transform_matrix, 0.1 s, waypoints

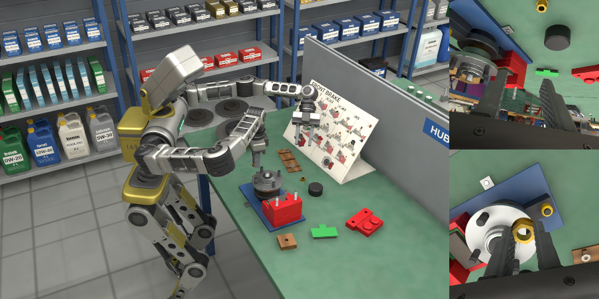R 406 -56 158, 0 1 -100, -29 96 1, 23. L 587 75 168, -9 -70 -71, 99 -13 0, 40. Base. Camera 508 -1359 1149, -14 80 -58, 99 13 -5
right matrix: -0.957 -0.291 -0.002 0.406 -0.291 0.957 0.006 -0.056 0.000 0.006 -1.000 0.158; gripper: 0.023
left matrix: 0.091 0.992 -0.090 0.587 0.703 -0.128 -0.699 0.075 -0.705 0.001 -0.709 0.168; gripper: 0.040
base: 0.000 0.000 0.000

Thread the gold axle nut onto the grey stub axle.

right matrix: -0.867 -0.498 -0.004 0.450 -0.498 0.867 0.004 -0.086 0.001 0.005 -1.000 0.177; gripper: 0.000
left matrix: 0.098 0.991 -0.089 0.587 0.703 -0.133 -0.699 0.074 -0.705 0.006 -0.710 0.168
